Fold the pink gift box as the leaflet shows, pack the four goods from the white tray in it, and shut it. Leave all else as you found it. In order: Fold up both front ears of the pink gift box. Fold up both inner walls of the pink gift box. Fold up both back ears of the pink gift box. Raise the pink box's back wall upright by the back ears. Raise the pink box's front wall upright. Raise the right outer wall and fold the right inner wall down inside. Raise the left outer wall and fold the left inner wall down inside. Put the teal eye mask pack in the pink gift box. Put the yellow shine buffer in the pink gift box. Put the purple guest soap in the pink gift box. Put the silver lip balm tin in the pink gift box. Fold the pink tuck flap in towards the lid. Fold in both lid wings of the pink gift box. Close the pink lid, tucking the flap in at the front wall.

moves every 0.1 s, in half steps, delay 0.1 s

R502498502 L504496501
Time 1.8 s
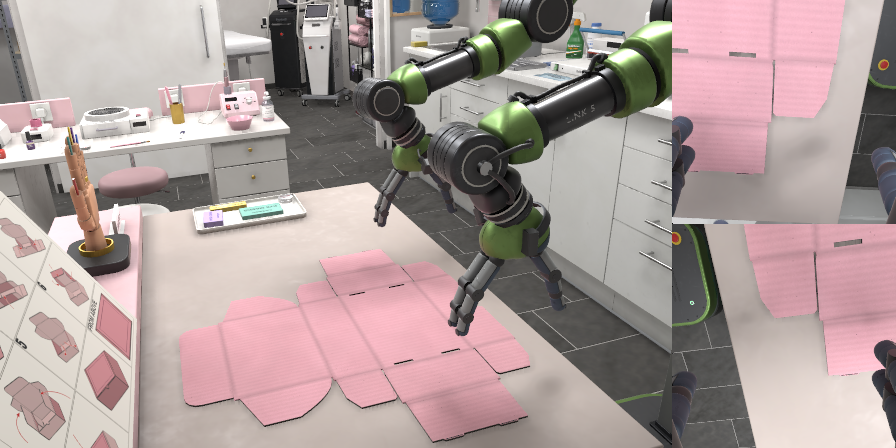C523 R528607510500600500403500474126t500425646i512574647m488574647e587521535 L548607418500600500597500525126t500575645i512426647m488426647e607515434

B503500500
B509502501
B518504501
B527505502
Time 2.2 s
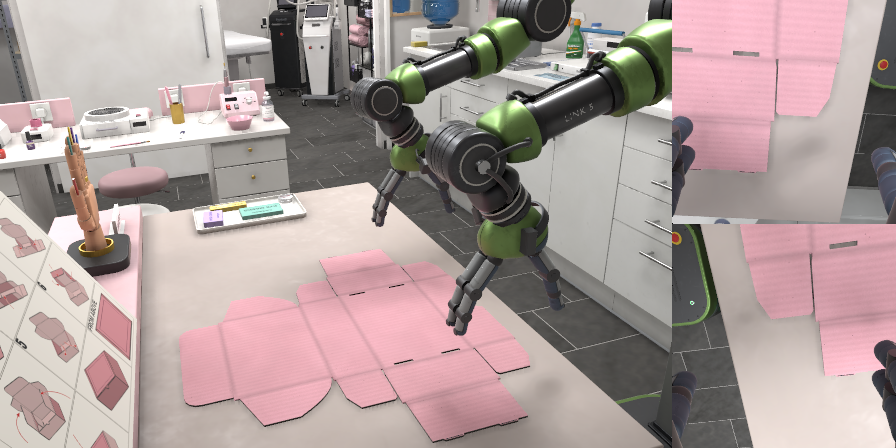C523 R526607509500600500403500474126t500425646i512574647m488574647e585521534 L546607417500600500597500526126t500575645i512426647m488426647e606515433

B535506503
B541507503
B545508503
B546508503
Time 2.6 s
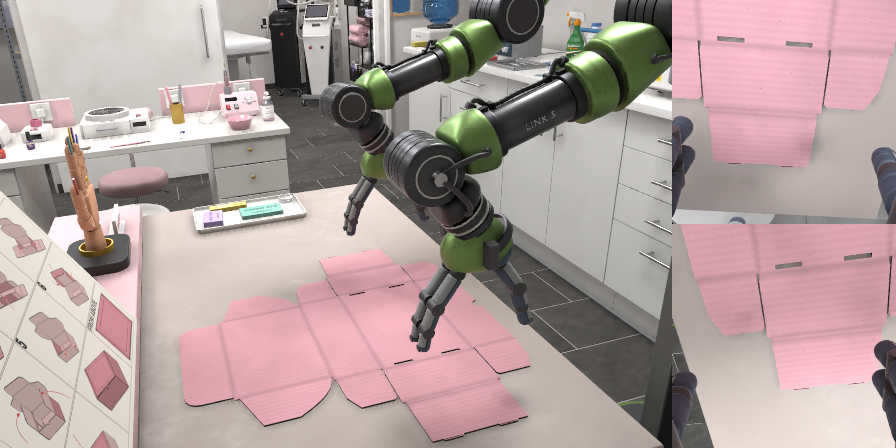C523 R508607500500600500404500473126t500425646i512574647m488574647e566520525 L529607407500600500596500527126t500575645i512426647m488426647e588514424

B545508503
B543508503
B540508503
B535506503
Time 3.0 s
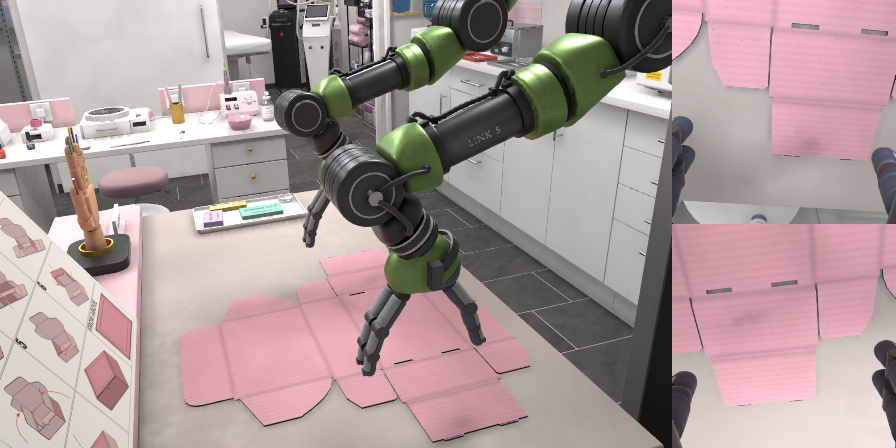C523 R490607490500600500404500472126t500425646i512574647m488574647e549521516 L512607398500600500596500527126t500575645i512426647m488426647e572516415

B528505502
B519503502
B510502501
hold
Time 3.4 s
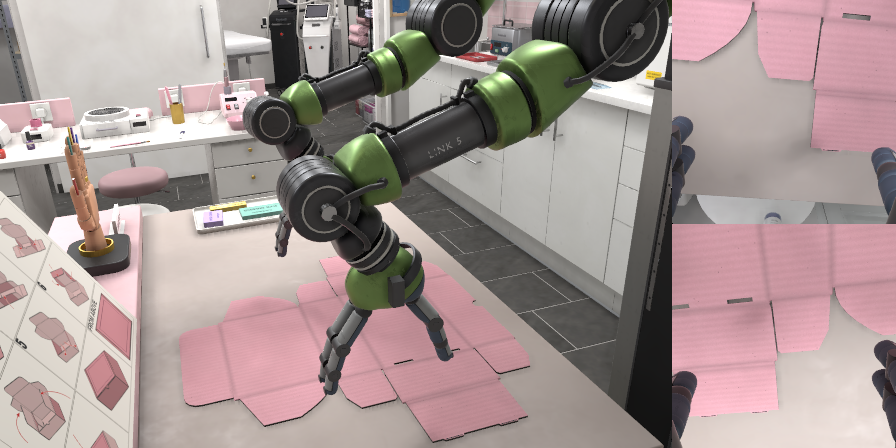C523 R481608484500600500404500472126t500425646i512574647m488574647e541521511 L504608392501600500596499528126t500575645i512426647m488426647e564516410

hold
hold
hold
hold
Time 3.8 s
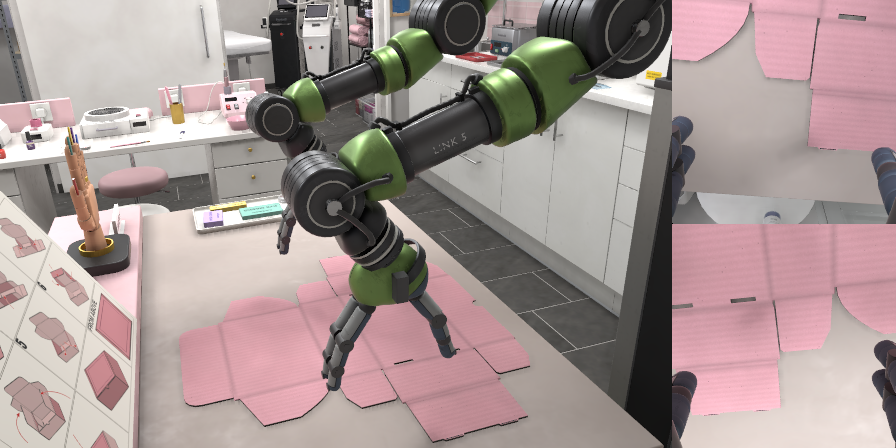C523 R483607485500600500404500472126t500425646i512574647m488574647e541521511 L506607393500600500596500528126t500575645i512426647m488426647e564515410

hold
hold
hold
hold
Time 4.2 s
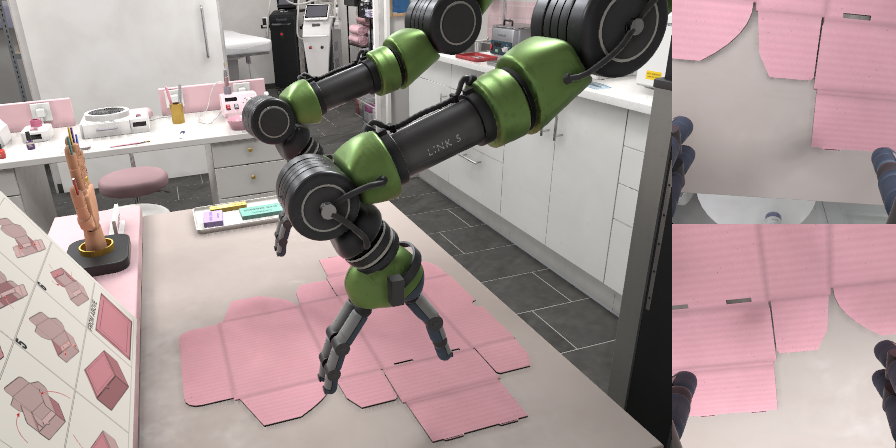C523 R482608485500600500404500472126t500425646i512574647m488574647e540521511 L504608393500600500596499528126t500575645i512426647m488426647e564515410

hold
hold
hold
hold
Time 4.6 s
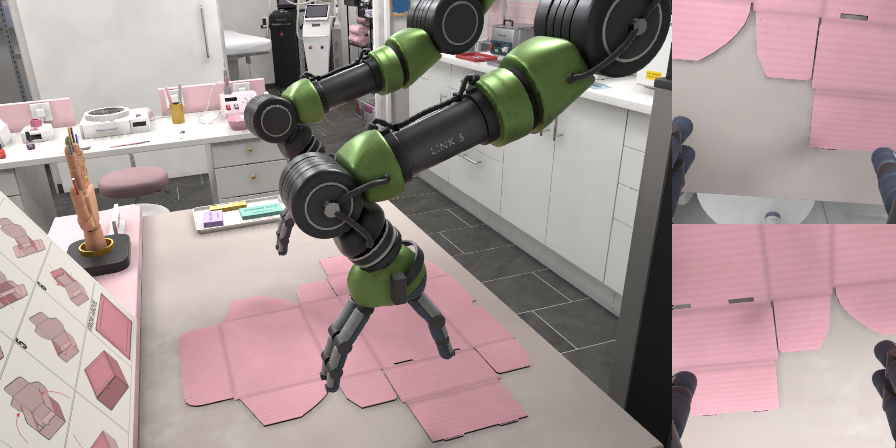C523 R482607485500600500404500472126t500425646i512574647m488574647e541521511 L505607393500600500596500528126t500575645i512426647m488426647e564515410

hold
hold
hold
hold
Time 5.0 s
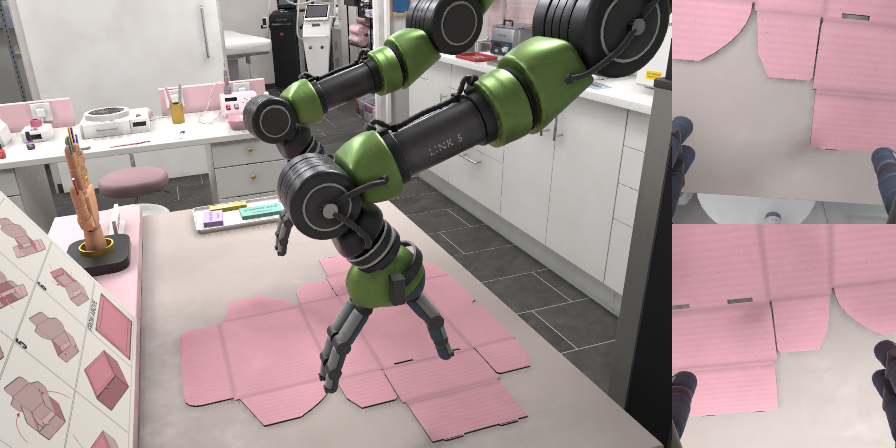C523 R482607485500600500404500472126t500425646i512574647m488574647e541521511 L505607393500600500596500528126t500575645i512426647m488426647e564515410

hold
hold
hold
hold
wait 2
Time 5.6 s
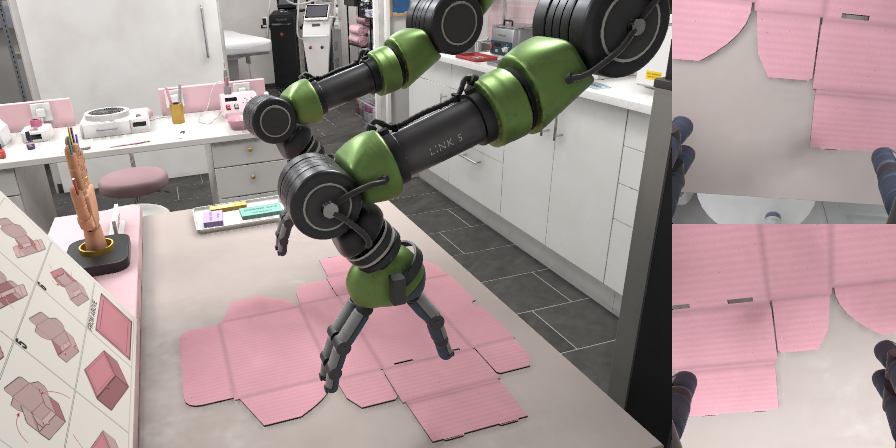C523 R482607485500600500404500472126t500425646i512574647m488574647e541521511 L505607393500600500596500528126t500575645i512426647m488426647e564515410

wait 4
R497496503499506504500t500504500i500496500m500496500 L498494498499492504500t500496500i500504500m500504500
R493492504497516507500t500512500i500488500m500488500 L493492495495484507500t500488500i500512500m500512500
R485490507496526511500 L486490493495474513500t500488500i500512500m500512500
R481488508497534515500t500511499i500490499m500490499 L482488492491466516500t500489500i500511500m500511500
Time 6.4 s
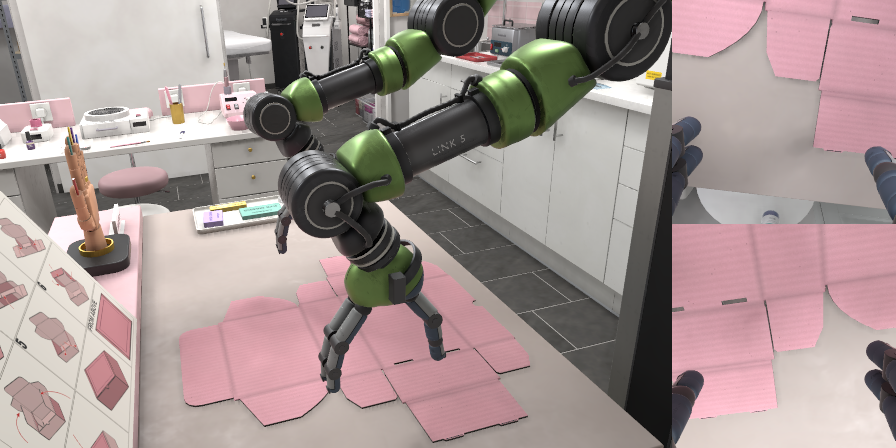C523 R481607485497600499402497480111t500435646i512563647m488563647e542522513 L503607392497600498593504536112t500565646i512437647m488437647e566517410

R482486510495540515500t500511499i500490499m500490499 L482486492492460518500t500489500i500511500m500511500
R487486513495542515500t500511500i500489500m500489500 L484484493494458518500t500489500i500511500m500511500
R491486514495542513500t500512500i500488500m500488500 L490486494496458517500t500489500i500511500m500511500
R496486517494542511500t500513497i500487497m500487497 L497486497498456517500t500489499i500511498m500511498
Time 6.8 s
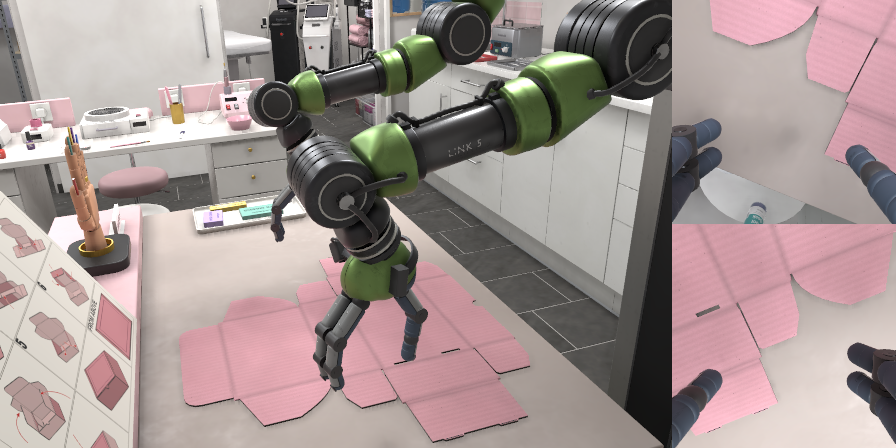C523 R477604487487599499401487505086t500448645i512551647m488551647e547527517 L499604390487599492580515557086t500552646i512449647m488449647e572523411

R502486518492542510500t500512493i500488493m500488493 L506486499499456515500t500489495i500511494m500511494
R508486519492544508500t500513486i500487486m500487486 L511484502503456514500t500489489i500512488m500512488
R515486519491544506500t500509491i500492493m500492493 L518484506505456511500t500487485i500513486m500513486
R521484520493544504500t500506498i500496499m500496499 L525484509506454511500t500494496i500501500m500501500
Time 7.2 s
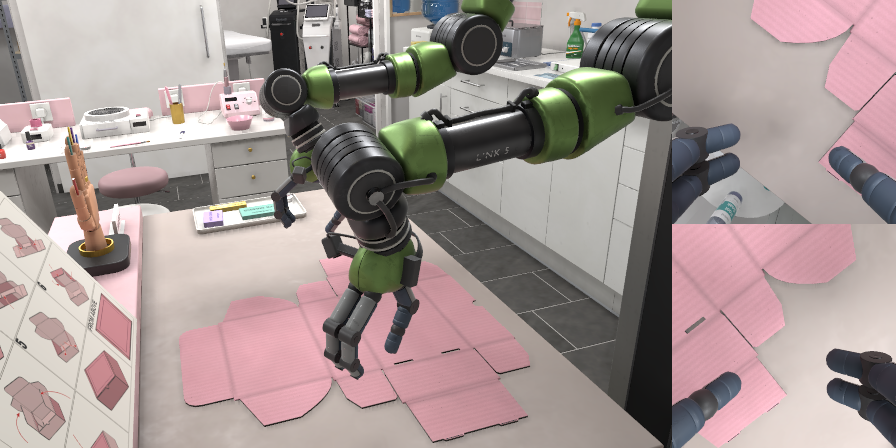C523 R478602490482598499407483532053t500465634i512534635m488534635e554532522 L500602390482598488560521577054t500537636i512466636m488466636e581529412

R528486523492544502500t500502496i500498496m500498496 L532486513506454509500t500491498i500505499m500505499
R533486521490544500500t500503499i500498499m500498499 L539486518508456508500t500498497i500501498m500501498
R542486522489544498500t500510495i500493497m500493497 L546486525511456506500t500494496i500506496m500506496
R549486520489542496500t500499500i500501500m500501500 L554486529513456503500t500489494i500509496m500509496
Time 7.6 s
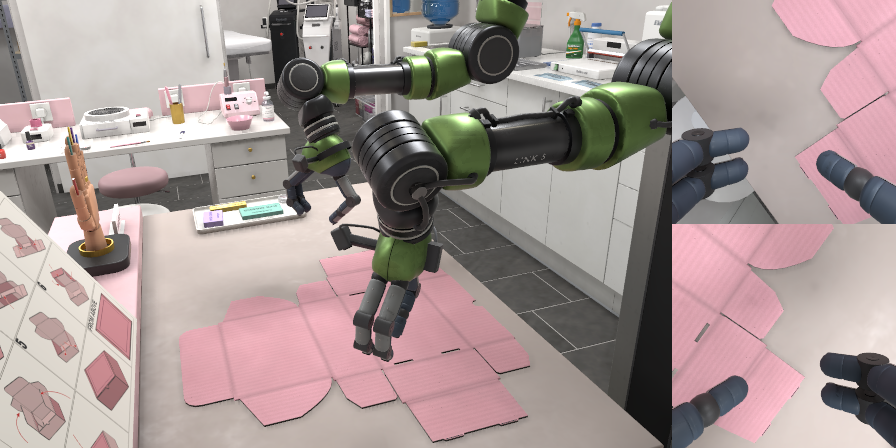C523 R482600493481598498417485554047t500468632i512532634m488532634e561536525 L505600393481597487538520590045t500531632i512469634m488469634e589534414

R558488520488542492500t500504498i500497498m500497498 L561486534516456500500t500502498i500499497m500499497
R564488519488542490500t500497499i500501497m500501497 L568488538518458500500t500505499i500498497m500498497
R572488519489542488500t500498498 L577488544520458498500
R579488515489540486500 L585488551521460495500
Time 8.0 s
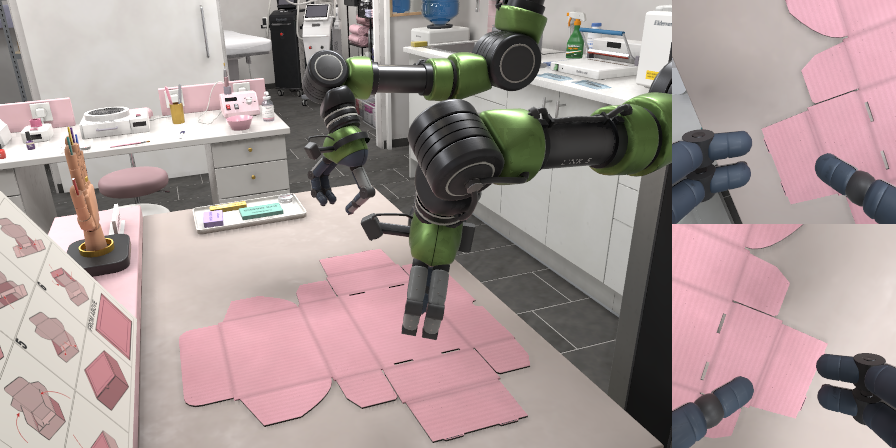C523 R494598497485599496436494577043t500470630i512530631m488530631e576542531 L518597400483598493509509599044t500531629i512470630m488470630e606541419

R589488515488538484500 L593490559523462493500m500499500
R599490513487538480500 L600490564525462490500
R609490511487536478500 L608490570526466486500
R610490508487534476500 L608490570525468484500
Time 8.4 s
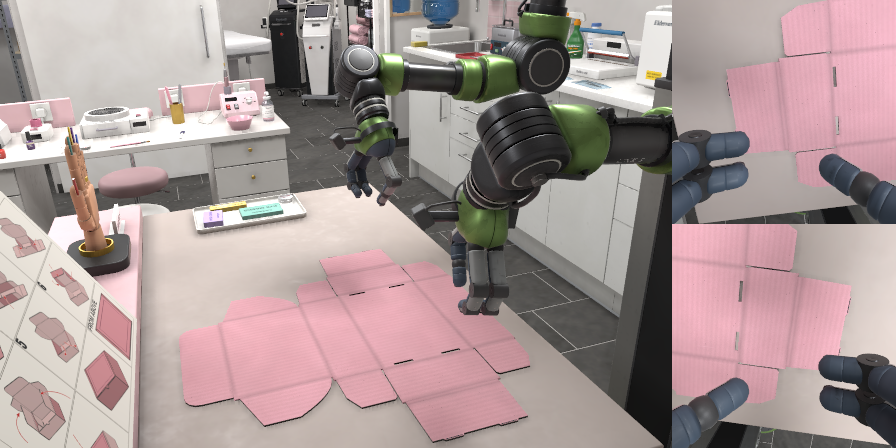C523 R511596499495599491456506590045t500468629i512531631m488531631e591545534 L535595411490599504486494599045t500532629i512470630m488469630e623545426

R598490507489528478500 L593492561522476487500
R577492506492522483500 L572494548518482490500
R546496502496514491500 L543498527511490494500
R521500502
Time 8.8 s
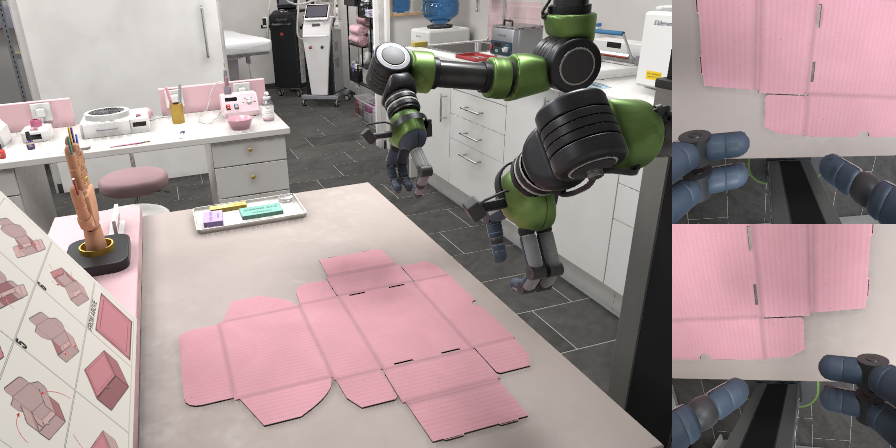C523 R526594500503599485471515595045t500468629i512531631m488531631e604545536 L549594420495599514473485595045t500532629i512470630m488469630e635545432

R506500501 L505500503
hold
hold
hold
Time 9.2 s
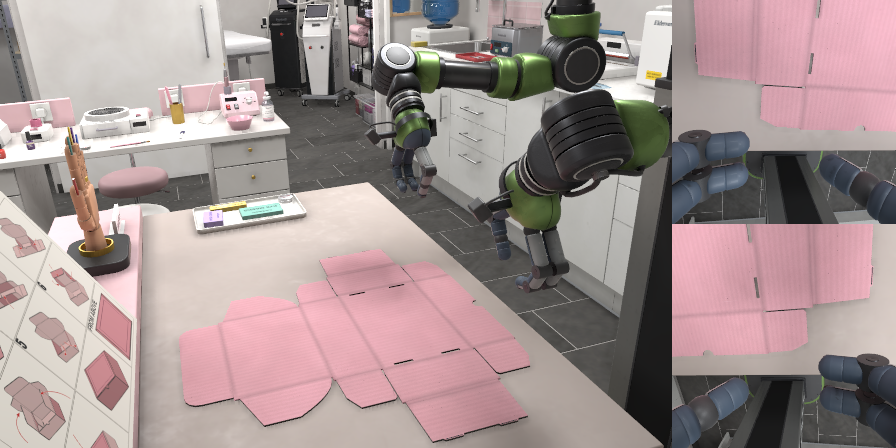C523 R526595500504599485472515595045t500468629i512531631m488531631e605545536 L550594421496599515472485595045t500532629i512470630m488469630e635545432

hold
R504498501 L504498501
R504498501 L504498501
hold
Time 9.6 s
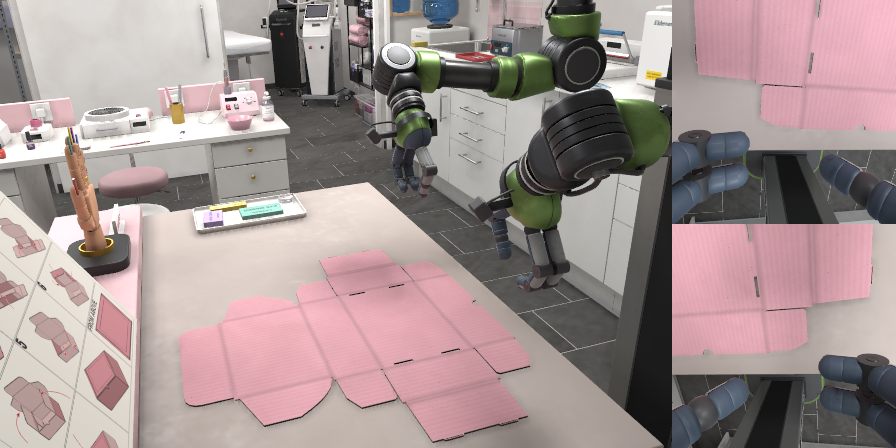C523 R526594500504599485472515595045t500468629i512531631m488531631e605545536 L550594421496599515472485595045t500532629i512470630m488469630e636545432

hold
L502500500
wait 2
R502504500 L502502500
R502514500e498516498 L502514500e500516500
R502532502e498534498 L502530500e500534500
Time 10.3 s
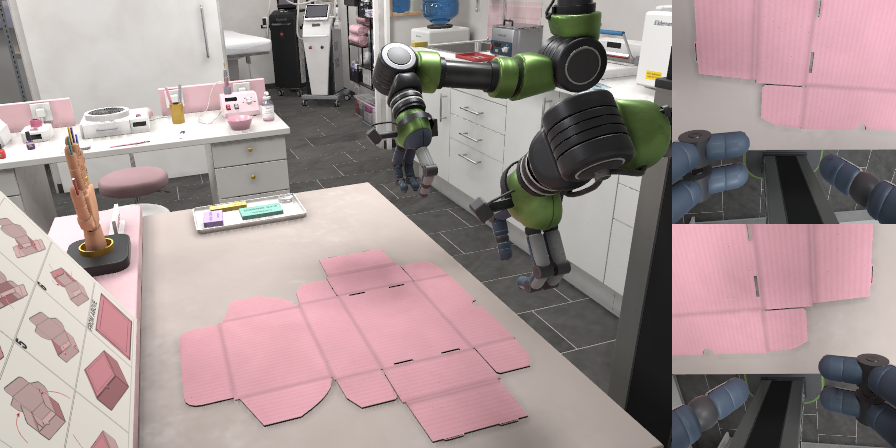C523 R526595500504599485472515595045t500468629i512531631m488531631e605545536 L550595421496599515472485595045t500532629i512470630m488469630e636545432

R502548502e498548498 L502548502e500548500
R502560502e498552500 L502560502e500552500
R502560500e498552500 L502560502e500552500
R502556500e498552500 L502556502e500552500
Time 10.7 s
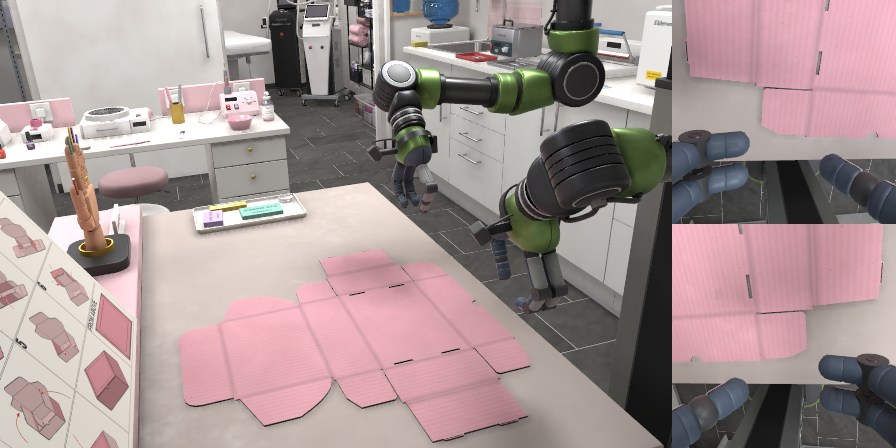C523 R527604500504599485472515595045t500468629i512531631m488531631e605552536 L550604421496599515472485595045t500532629i512470630m488469630e636552432

R502552500500500500500e498552498 L502552500e500552500
R502548502e498552498 L502550500e500552500
R500546502e498552498 L502546500e500552500
R500536502e498552498 L502536502e500552500
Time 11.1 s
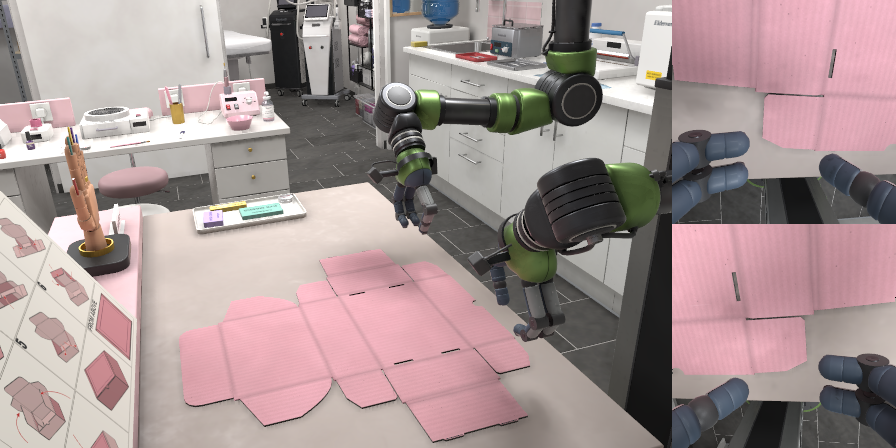C523 R527614500504599485472515595045t500468629i512531631m488531631e605563536 L550614421496599515472485595045t500532629i512470630m488469630e636563432

R502522500e498536500 L500522502e500536500
R502508500
hold
L502500500
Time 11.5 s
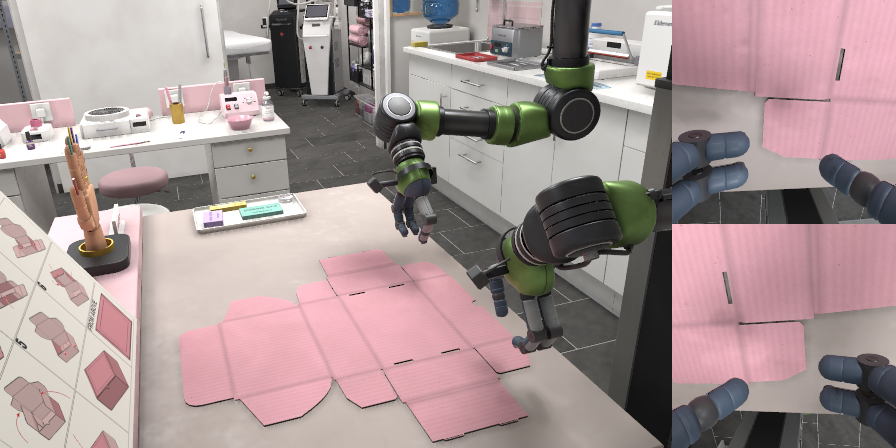C523 R526617500504599485472515595045t500468629i512531631m488531631e605568536 L550617421496599515472485595045t500532629i512470630m488469630e636568432

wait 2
R502510500 L502508500
R502520498 L500520502
R503536497 L500534502500498500500
R503546495 L499546504
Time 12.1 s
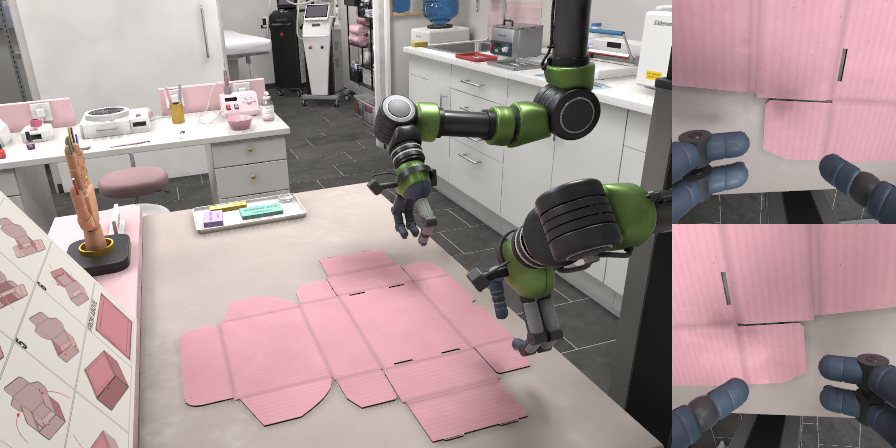C523 R526620500504599485472515595045t500468629i512531631m488531631e605568536 L550619421496599515472485595045t500532629i512470630m488469630e636568432

R503552495 L499552504
R503550495 L499552504
R501544496 L501544504
R502534498500500500500 L500534502
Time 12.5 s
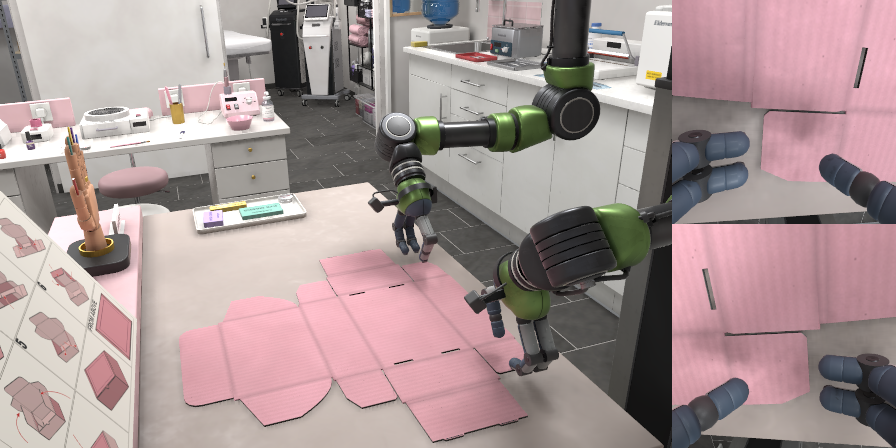C523 R527629499504599485472515595045t500468629i512531631m488531631e604568536 L550629421496599515471485595045t500532629i512470630m488469630e635568432

R502520500 L502520502
hold
hold
Li500499501
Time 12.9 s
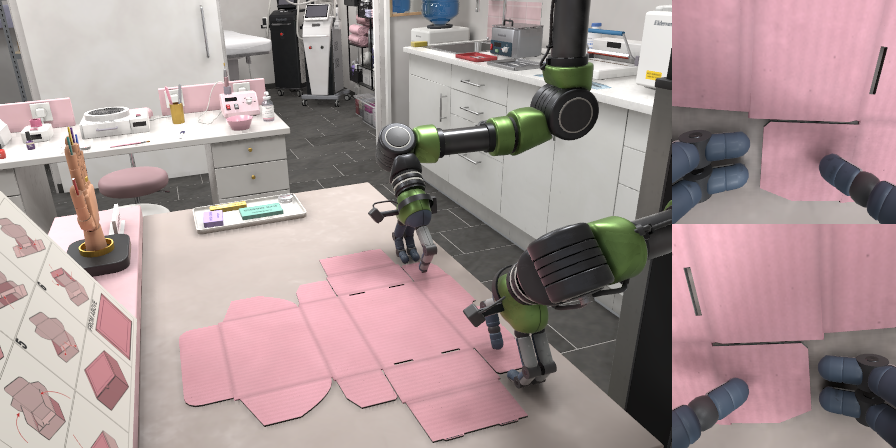C523 R527631499504599486472515595045t500468629i512530630m488530630e604568536 L550632422495599514471485595045t500532629i512470630m488470630e635568432

Lm500499501
R504504499 Lm500499502
R505504495i500501501m500501501 L501502506i500499502
R506502489 L498502511
R509502484i500501501 L498502517
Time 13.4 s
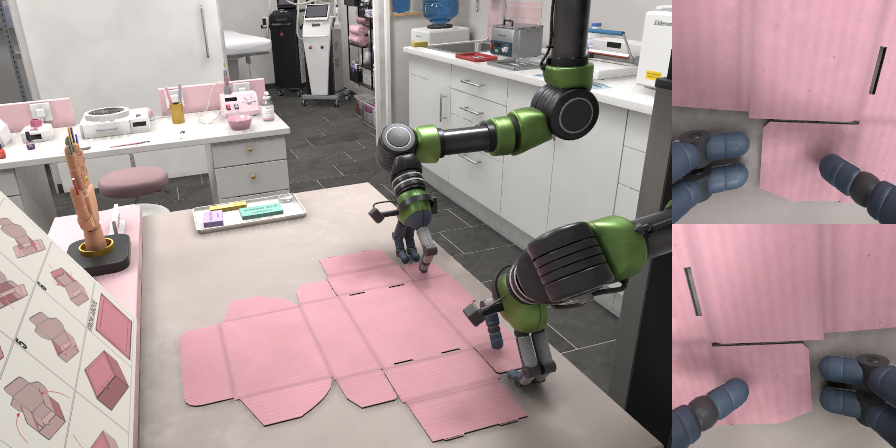C523 R527631498504599486472515595045t500468629i512530630m488530630e604568536 L549631422496599514471485595046t500532629i512469630m488469630e635568432

R510500479498498498500 L497500521
R509488484493498497500i500501501m500501501 L498488519509500502500
R506474489487500497500 L499474515513500503500
R506462490482500494500 L499462513517500504500m500502500
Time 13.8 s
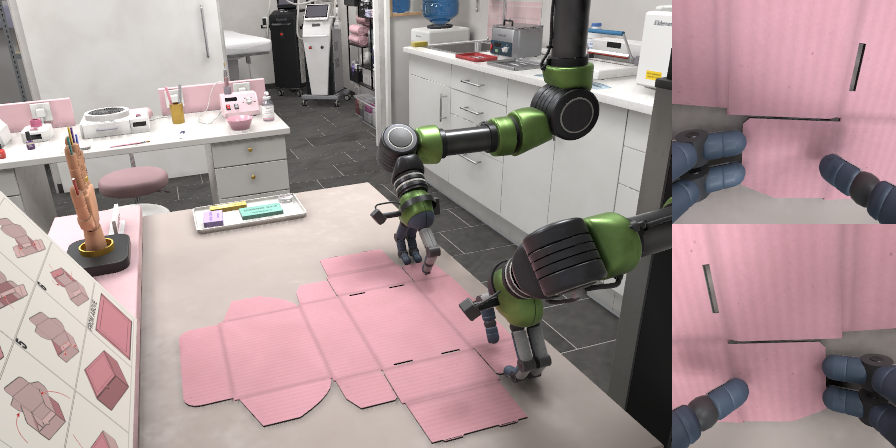C523 R528630495505598483471518594049t500468629i512534632m488534632e604568536 L549630425495598517471482594049t500532629i512466632m488466632e635568432

R506456490480500494500i500496500m500496500 L499456513520500506500m500504499
R507454486480500494500i500494499m500494499 L497454515520500508500i500505499m500506499
R508456482478500495500i500492499m500493499 L498456519522500507500i500507498m500508498
R511460475478500493500i500491498m500491498 L495460526522500507500i500508498m500509498
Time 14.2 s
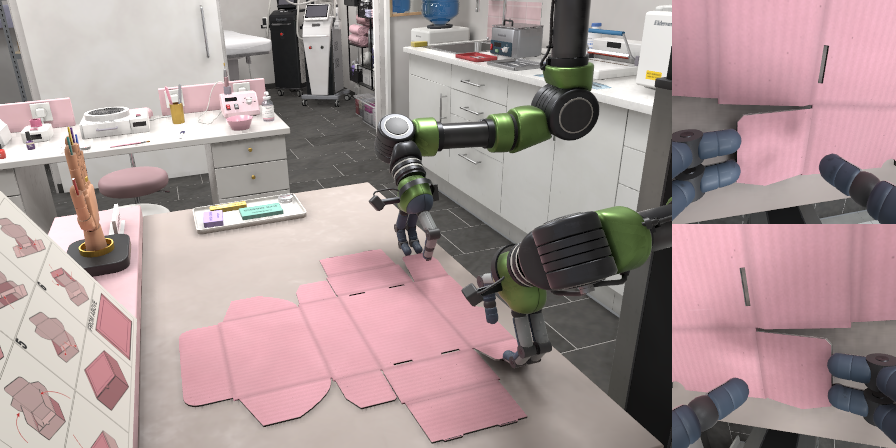C523 R528623494508596474472528592051t500468629i512536632m488536632e604568536 L548623426492596527472472592051t500532629i512464632m488464632e635568432

R512464471478500493500i500490498m500490498 L494464530522502505500i500509497m500510497
R515470464480498492500i500490498m500490498 L492470537520500506500i500509498m500510498
R516478460482498494500i500491499m500491499 L491478541517500504500i500508499
R515484458 L491484543513500503500
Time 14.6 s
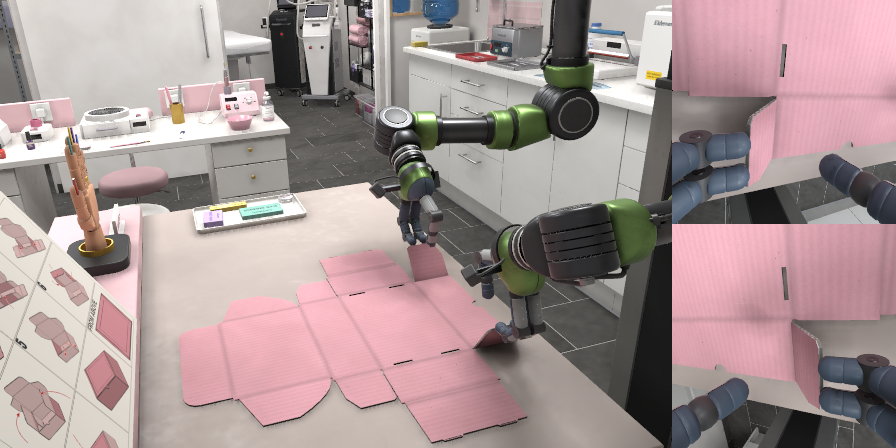C523 R530615488512592462473540588041t500468629i512527628m488526628e604568536 L546615432488592538473460588041t500532629i512474628m488473628e635568432

R517488457491500498500 L490488545i500501502m500501502
R517496455i500501502m500502502 L490494545506500501500i500498502m500499502
R517502455495500497500i500503503m500504503 L490502545i500496503m500497503
R516514460i500505503m500505503 L491514543504500501500i500495503m500495503
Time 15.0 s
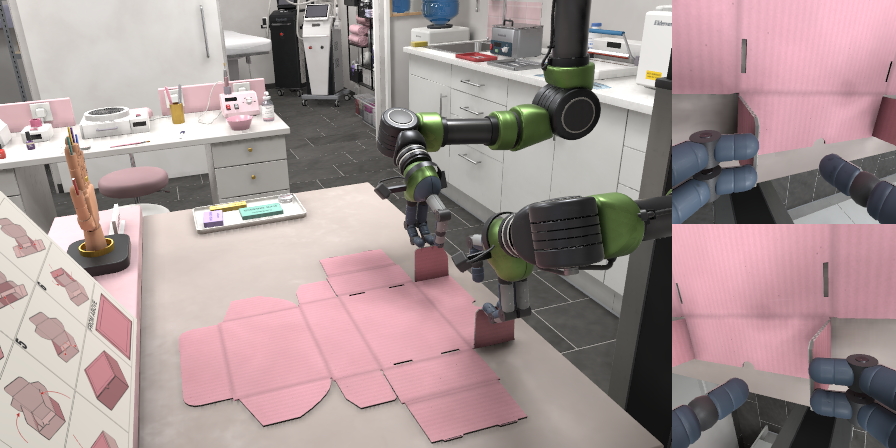C523 R532614480512590459474543586039t500468629i512524629m488524629e605568537 L544614440488590542474457586039t500532629i512476629m488476629e636568432

R515524464495500497500i500506503m500506503 L490524539504500501500i500494503m500494503
R513532466491500498500i500506502m500505501 L491532535507500503500i500494502m500494503
R510532471489500498500i500504501 L492534530511500504500i500497500m500496501
R508538480485500497500i500503500 L497538521515500505500
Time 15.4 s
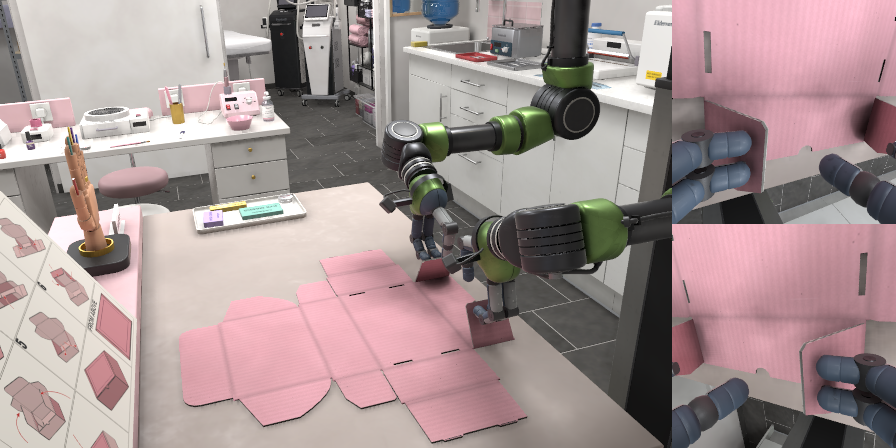C523 R534618475514589456474546585044t500468629i512530631m488530631e605568537 L542618445487589544474454585045t500532629i512470631m488470632e636568432

R506540489483500496500i500503500 L499540515518500506500i500500499m500498500
R505536495483500496500 L499536506518500506500
R502528498485502495500 L501528504513500505500
R502518498 L502518502
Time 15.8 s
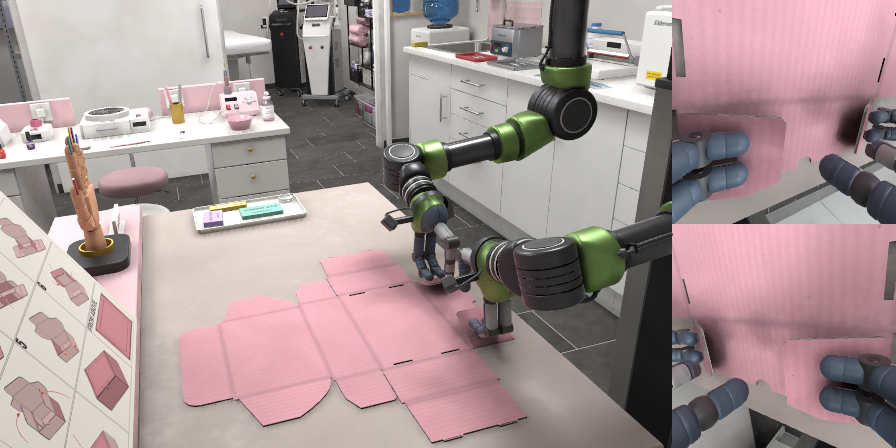C523 R535625472516583447476556579046t500468629i512531631m488530631e603568536 L542625448484583554476444579045t500532629i512470631m488469631e634568431

R502508500i500501501 L502508502m500498500
L502502502502500502500
R502502502 L502502500500500500500m500498500
R501496504506498501500i500501500 L503496495493500497500
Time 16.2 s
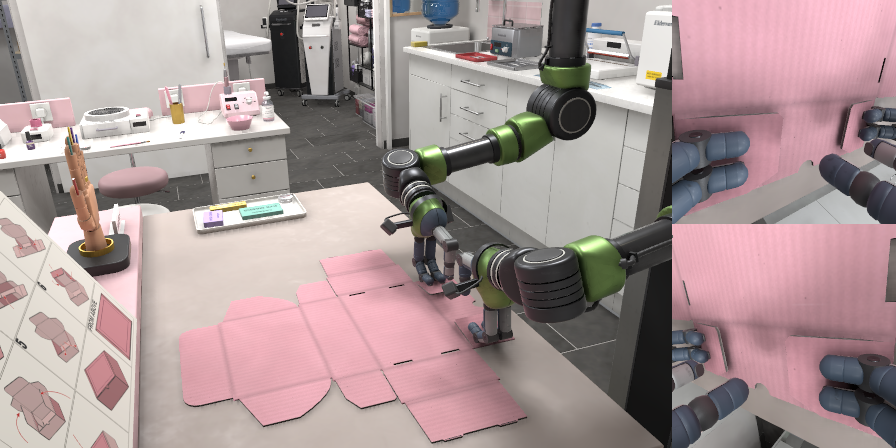C523 R534626472516582445477557579045t500468629i512531631m488530631e602568536 L542626448484582555476443579045t500532629i512470630m488469631e634568431

R498490511515498503500m500501500 L506488490487500495500
R495484522525500509500i500501500 L510482479476500493500m500499500
R491482533533500511500 L510482469467500491500
R477486536533500511500 L501486457465500491500
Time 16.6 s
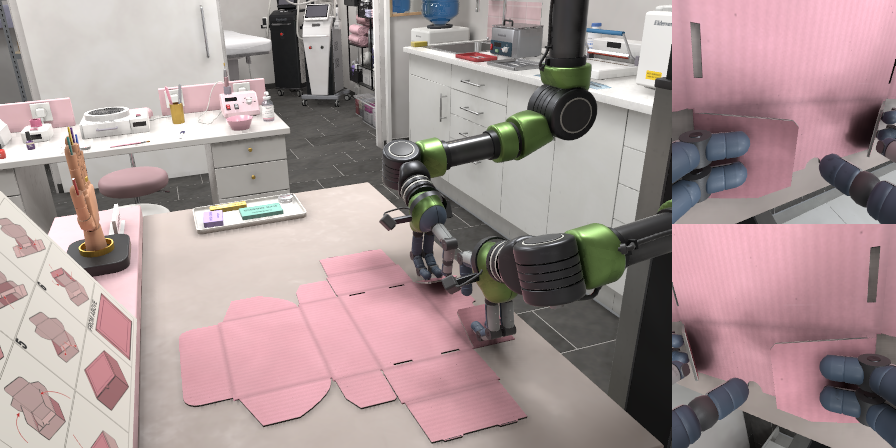C523 R533624476513589457474545585046t500468629i512531631m488531631e604568537 L543624445487589543474455585046t500532629i512470630m488469631e635568431

R459492536531500510500i500499500 L482492447469500490500
R435496529524500507500i500499500 L462496441476500493500m500501500
R421496524517500504500 L447498438482500494500
R418496526513500503500 L448498432487500497500
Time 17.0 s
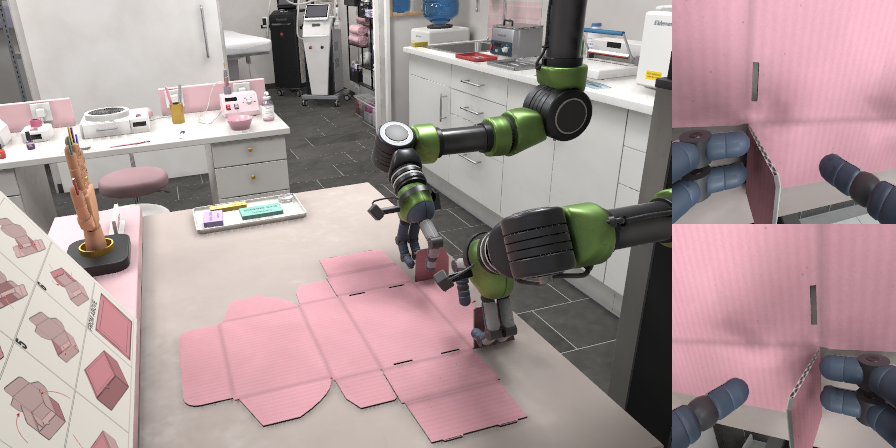C523 R523623482509595471472530591045t500468629i512531631m488531631e597568535 L538623434492595529472470591045t500532629i512470630m488469631e629568429

R424498537511500504500 L457496427489500496500
R436498553511500504500 L474498422489500498500
R447500565509500504500 L490498416489500498500
R450500570509500504500 L497500413491500498500
